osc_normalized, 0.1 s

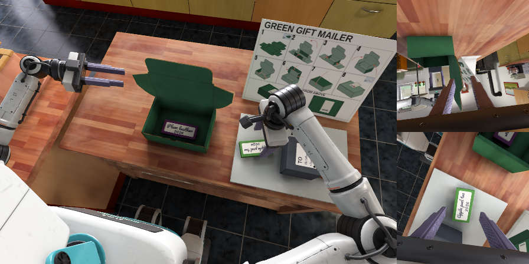R 466 -312 941, 0 0 -100, 95 30 0, 86. L 570 203 1020, 25 -92 -31, 96 27 0, 40. Base. Camera 190 -198 1614, 36 13 -92, 23 -97 -5

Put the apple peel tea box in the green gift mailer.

[0.000, 0.008, -0.096, 0.000, 0.000, 0.000, -0.30, 0.000, 0.000, 0.000, 0.000, 0.000, 0.000, 0.37, 0.000, 0.000, 0.000]
